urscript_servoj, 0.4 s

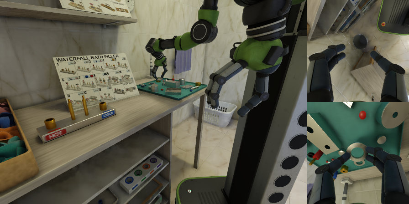R joints 45 0 87 -43 -91 -66, 300 -568 91, 7 -21 -98, 90 44 -2, 36, tips 0 -27 144, 12 26 146, -12 26 146. L joints 0 -44 136 0 -110 0, 210 220 182, 38 0 -93, -93 0 -38, 60, tips 0 39 145, 12 -38 146, -12 -38 146. Torso joints 816. Base. Camera 393 518 314, -4 -93 -36, -100 5 -2
servoj([0.7895, 0.0041, 1.5139, -0.7465, -1.5887, -1.1479]) # right
rq_move(183) # right
set_thumb([0.000, -0.027, 0.144]) # right
set_index([0.012, 0.026, 0.146]) # right
set_middle([-0.012, 0.026, 0.146]) # right
servoj([0.0008, -0.7658, 2.3700, 0.0010, -1.9171, -0.0048]) # left
rq_move(134) # left
set_thumb([0.000, 0.039, 0.145]) # left
set_index([0.012, -0.038, 0.146]) # left
set_middle([-0.012, -0.038, 0.146]) # left
set_torso([0.816])
set_base([0.000, 0.000, 0.0000])

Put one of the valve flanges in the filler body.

servoj([0.7656, -0.1017, 1.6552, -0.8113, -1.4593, -1.1502]) # right
rq_move(213) # right
set_thumb([0.000, -0.013, 0.140]) # right
set_index([0.012, 0.014, 0.143]) # right
set_middle([-0.012, 0.014, 0.143]) # right
servoj([-0.0005, -0.7653, 2.3695, 0.0011, -1.9169, -0.0036]) # left
rq_move(133) # left
set_index([0.012, -0.039, 0.147]) # left
set_middle([-0.012, -0.039, 0.147]) # left
set_base([0.000, 0.000, -0.0001])
